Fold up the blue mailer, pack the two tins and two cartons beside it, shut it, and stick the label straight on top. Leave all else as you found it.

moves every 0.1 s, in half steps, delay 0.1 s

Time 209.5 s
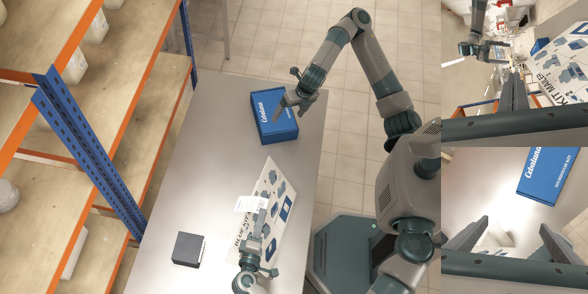C558 R554825489475597505592522534111e621764550 L523820388530512595497599489000e564821262

B483429490
B484431491
B485434491
B486437491
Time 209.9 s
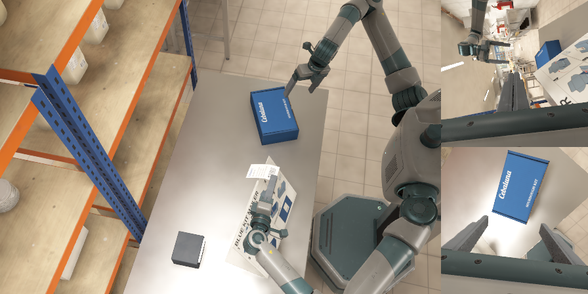C558 R569825520475597505592522531111e637764579 L535820420532512594496599489000e572821293

B487441492
B488447493
B489453494
B490459494
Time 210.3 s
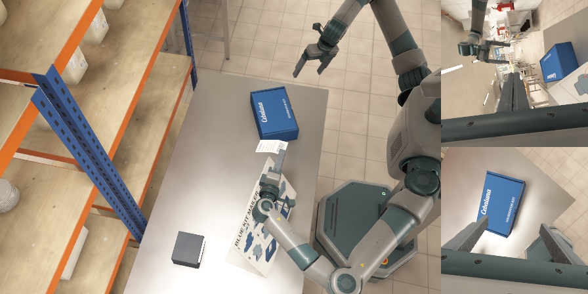C558 R582825545475597506593522529111e652765603 L545820446534512593496599488000e580821319

B492465495
B494472496
B496479497
B497487498
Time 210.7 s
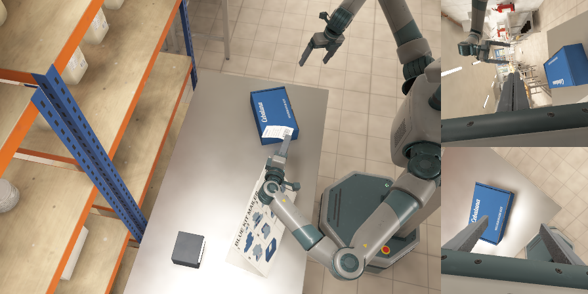C558 R589825559475597506593522528111e661765617 L551820460536512593496599489000e585821334

hold
hold
hold
hold
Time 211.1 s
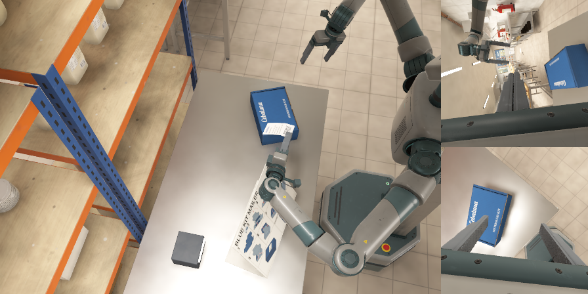C558 R590825561475597506594522528111e663764620 L552820462536512593496599489000e586821338

hold
hold
R465520484502472496488 L538514528502494499500
R424542464504446491476 L574532553502488496500
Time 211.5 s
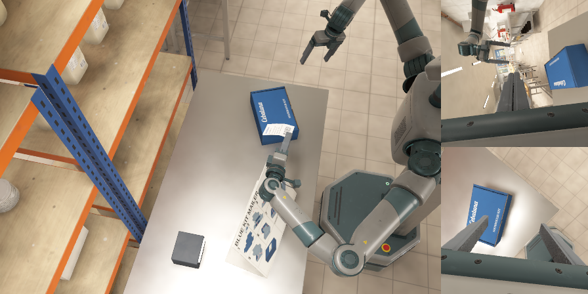C558 R590825561475597506593522528111e663764620 L552820462536512593496599489000e586821338

R392562449506424487500 L604546575501482495500
R382570445508418486488e373524449 L613550581503480493500
R382570445508414486500e370528441 L617550584503480493500
R382568445509414488488e371534434 L619548584503480493500
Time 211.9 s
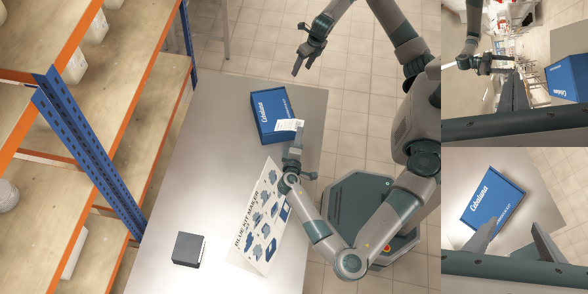C558 R573835553482598501576514563075e648767615 L567827474527510596500599490000e589824335

R382568445507414489500e374540427 L619548584503480493500
R382568445507416489488 L611550587503478493500
R382570445506416487500 L585556598503478493500
R382568445506416487488 L550558608506476494500
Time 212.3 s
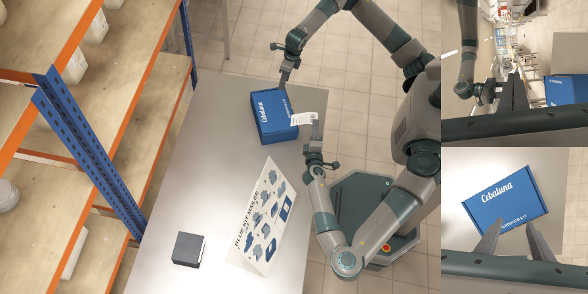C558 R554846544490600498539506592051e627773604 L586836488516507598505600492000e588827337

R383570447507416489500 L495560611506476494500
R390566450507420489500 L449558608505476492500
R422546464506442494500 L415556603503478493500
R458522477503468498500 L402554600503480493500
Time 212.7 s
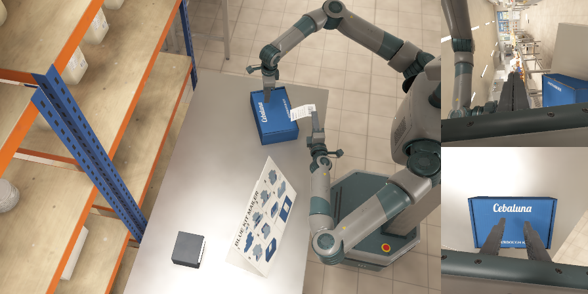C558 R535858536500600499493501600039e608783586 L584846506503504600510599496000e577832353

L397552600504480495500
L396552603504478495500
L395552601503478493500
L398550595503478493500
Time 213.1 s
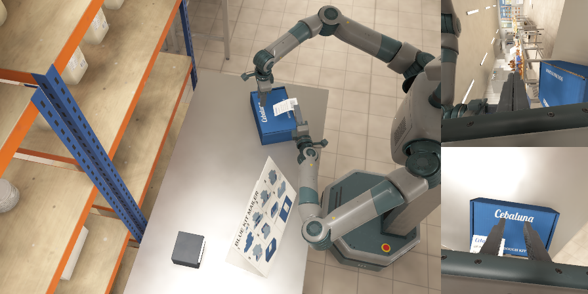C558 R532859534500600500484500599039e603786580 L565855525491501600514599500000e571847373

L426536566
L459520537
hold
hold
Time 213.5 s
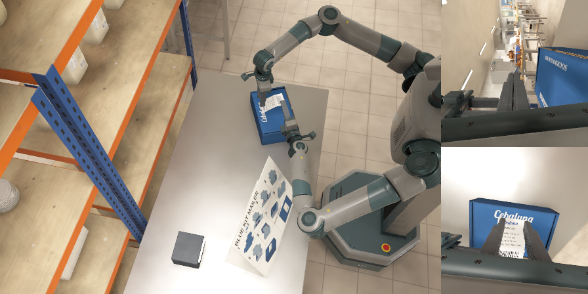C558 R531860534500600500485500599039e603786580 L556860533485500599516599502000e571852381

L500498500500498500500
hold
hold
R501500502 L504524500500498500500
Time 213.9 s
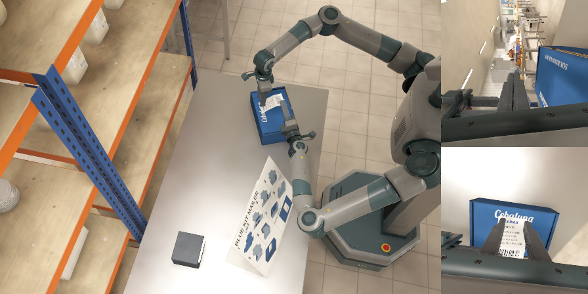C558 R532860534500600500485500599039e603785580 L556860533485500599516599502000e571853382

R504504502 L510550501
R518532503500498500500 L515566502
R534564505 L518564503
R542588507e506540525 L518552503
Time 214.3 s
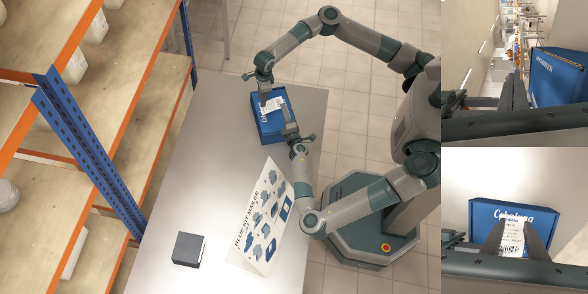C558 R533862534500600500484500599039e603786581 L557868533484500599516599502000e574859382

R539594507500500500500 L515540502
R528582504 L513522502
R519568500
R509544499
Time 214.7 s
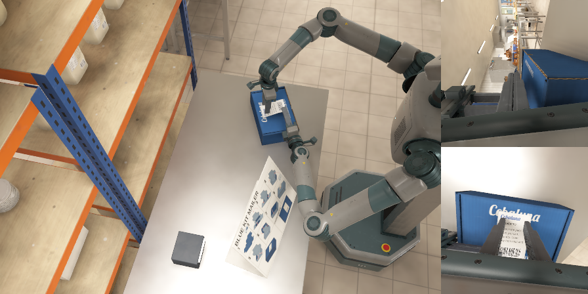C558 R538877535500600500484500599039e605792585 L559874534484500599516599502000e579867383

R504530500 L502500499
hold
hold
hold
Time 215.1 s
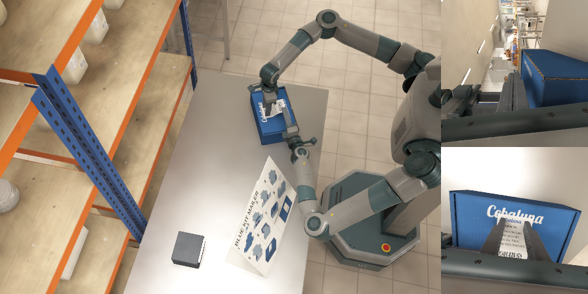C558 R539881535500600500484500599039e605796586 L559875534484500599516599502000e580867383

L502496499502500499515
R503508501 L503494501
L502492499
L502494499
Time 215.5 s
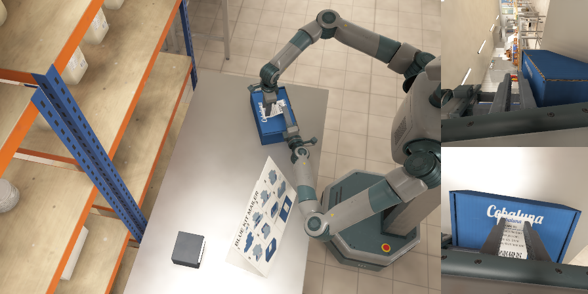C558 R539881535500600500484500599039e605796586 L559874534484500599516599503015e580868383

L502494499
L502494499
hold
hold
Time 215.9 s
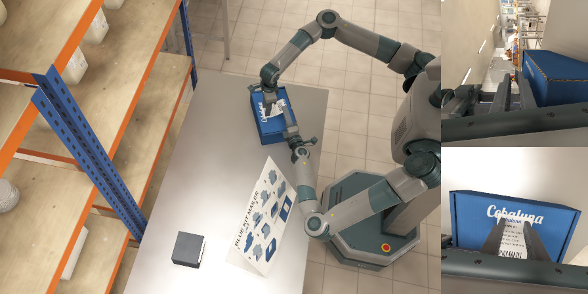C558 R539881535500600500484500599039e605796586 L559874534484500599516599503015e579867383

hold
L513498502
L525498503
L544498506
R504506500 L555498506e491490505
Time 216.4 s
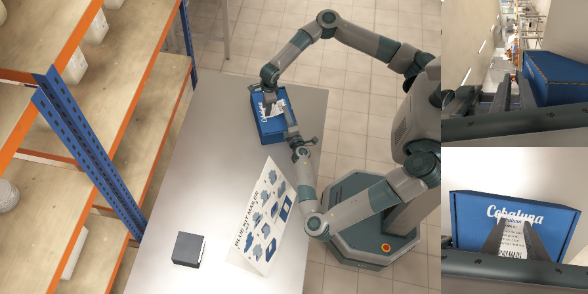C558 R539881535500600500484500599039e605796586 L561874534484500599516599503015e579867383

R508490502 L560494491
R518474503 L560488468500500500508
R541466506 L549474430
R558468507 L539460399501502502515
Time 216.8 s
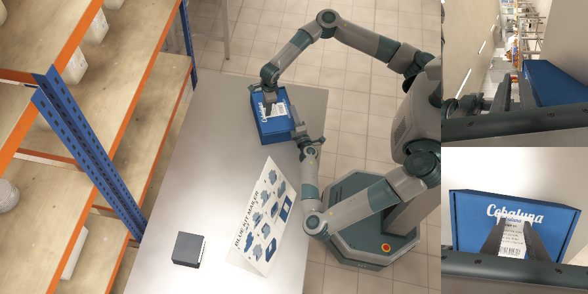C558 R539880535500600500484500599039e605795587 L569873533483500599516599503017e578865382

R555494506 L528450377
R540520504 L524448371500502500508
R518534503 L521448370
R508532502 L519450378500500500500
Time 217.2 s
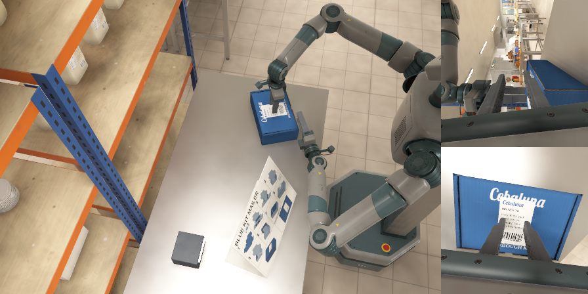C558 R547878536500600500484500599039e610793592 L575866515484500599516599503040e582859364

R504520500 L517464412
L511478453
hold
hold
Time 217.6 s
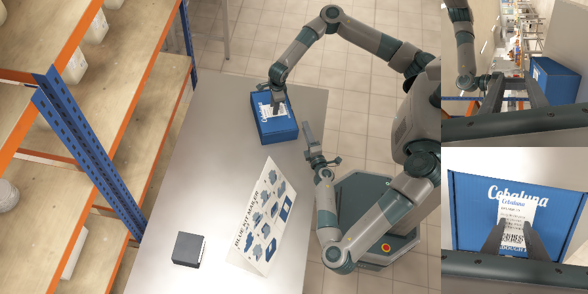C558 R548881536500600500484500599039e610795592 L578860499483500599516599503040e589852348

hold
R505506501
R508490502
R518474503e508480505
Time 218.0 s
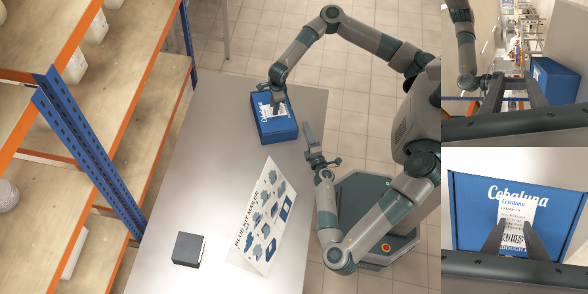C558 R548881536500600500484500599039e610795592 L577860499484500599516599503040e590853348

R539466507
R559468508
R556496508
R539522507
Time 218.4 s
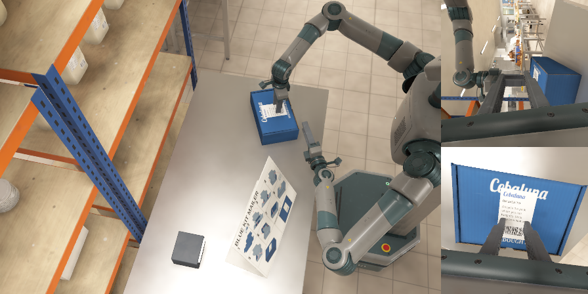C558 R553878537500600500484500599039e613791595 L577860498484500599516599503040e590853348

R518534503
R508532502
R503518501
hold
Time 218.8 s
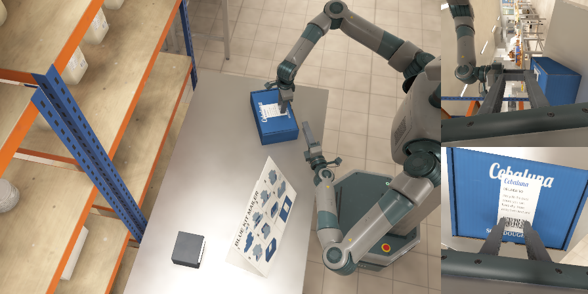C558 R557881538500600500484500599039e614793598 L577860499484500599516599503040e590853348

hold
hold
hold
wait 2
R506470506
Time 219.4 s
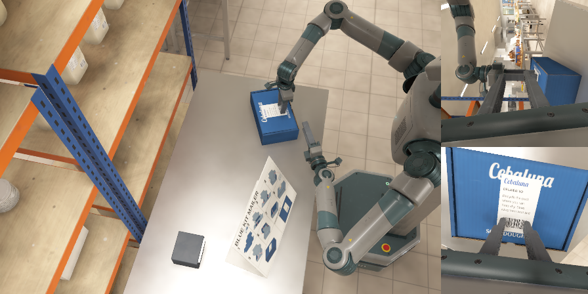C558 R557882538500600500484500599039e614794598 L577860499484500599516599503040e590853348

R508434514
R516408537e533450524
R528406561e548450536
R535418580
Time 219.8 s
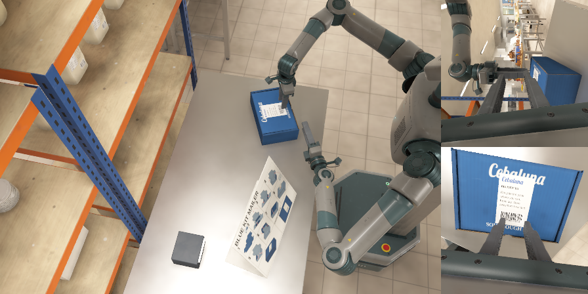C558 R559870543500600500484500599039e619787601 L577860498484500599516599503040e590853348

R537426592
R537430595
R535432591
R527452563
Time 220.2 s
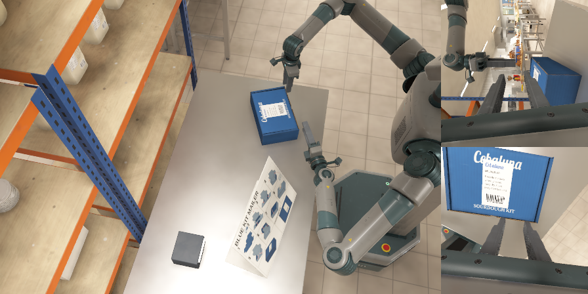C558 R564860556500600500484500599039e628784609 L577860499484500599516599503040e590853348

R516472535
R506490510
R501496502
hold
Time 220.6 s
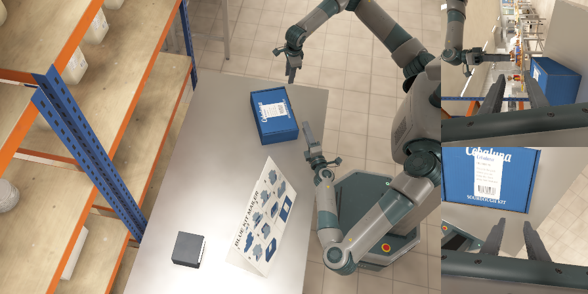C558 R566855562500600500484500599039e635782613 L577860499484500599516599503040e590853348

hold
hold
hold
hold
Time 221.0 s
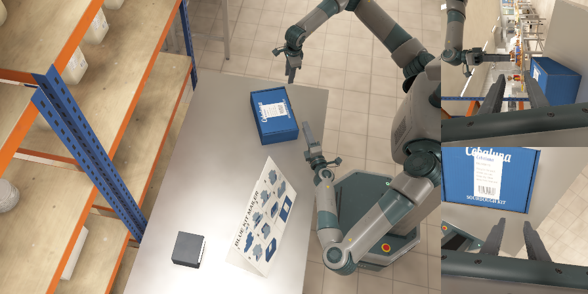C558 R566855562500600500484500599039e635782613 L577860499484500599516599503040e590853348

hold
hold
hold
hold
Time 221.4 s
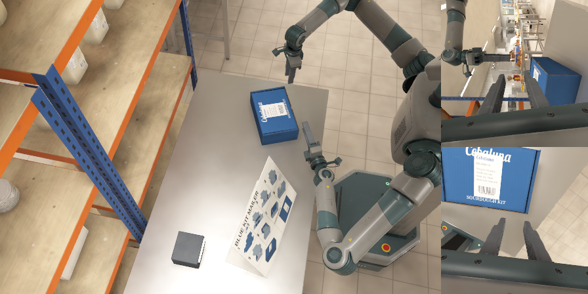C558 R566855562500600500484500599039e635782613 L577860499484500599516599503040e590853348

done
